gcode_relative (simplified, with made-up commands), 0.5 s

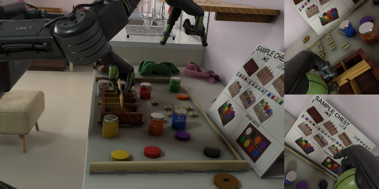R 580 -182 1071, 0 0 -100, 100 0 0, 72, tips 15 -12 123, 15 105 124, 6 43 75, -10 40 66, -21 39 60. L 424 -32 873, 2 2 -100, -100 -2 -2, 1, tips 15 -38 124, 24 -54 125, 6 -54 125, -10 -43 56, -22 -42 51. Base. Camera 347 -1031 1208, 14 94 -32, 99 -12 6

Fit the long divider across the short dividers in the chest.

T1 G91 G1 X0.0 Y0.0 Z0.0 A0.0 B0.0 C0.0 S71.9
T2 G91 G1 X-0.2 Y0.4 Z-6.2 A0.0 B0.0 C0.0 S0.0
